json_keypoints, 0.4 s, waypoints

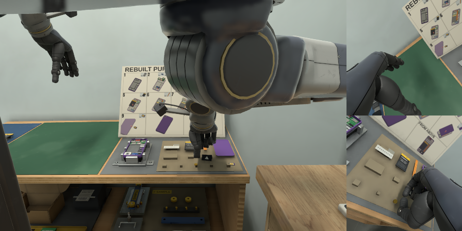R 418 -203 36, 0 0 -100, 100 -8 0, 0, tips 18 38 106, 19 56 108, 7 43 74, -10 40 66, -21 39 59. L 490 190 271, 0 0 -100, -100 0 0, 96, tips 15 12 123, 21 -106 124, 4 -106 125, -13 -107 122, -28 -104 102. Base. Camera -192 -174 362, 95 6 -31, 5 -100 -3
{"right": {"points": [418.6, -202.7, 156.1, 408.2, -201.9, 36.2, 428.1, -203.4, 36.1], "thumb": [17.9, 38.2, 106.1], "index": [18.6, 55.8, 107.8], "middle": [6.6, 43.5, 73.8], "ring": [-9.7, 39.8, 65.9], "little": [-21.3, 39.5, 59.4]}, "left": {"points": [489.9, 189.5, 390.7, 431.7, 189.6, 270.8, 547.7, 189.6, 270.6], "thumb": [15.1, 12.0, 123.1], "index": [21.1, -105.7, 124.2], "middle": [4.0, -106.2, 125.3], "ring": [-12.5, -106.9, 121.6], "little": [-28.1, -104.4, 102.2]}, "base": [0.0, 0.0, 0.000]}

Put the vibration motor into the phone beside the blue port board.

{"right": {"points": [418.1, -202.0, 151.9, 404.6, -200.5, 32.0, 428.7, -202.4, 31.7], "thumb": [16.9, 33.2, 106.1], "index": [17.6, 60.8, 107.8], "middle": [6.5, 43.5, 74.0], "little": [-21.1, 39.5, 59.5]}, "left": {"points": [489.8, 189.3, 390.7, 431.6, 189.6, 270.8, 547.6, 189.6, 270.7]}, "base": [0.0, -0.1, 0.000]}
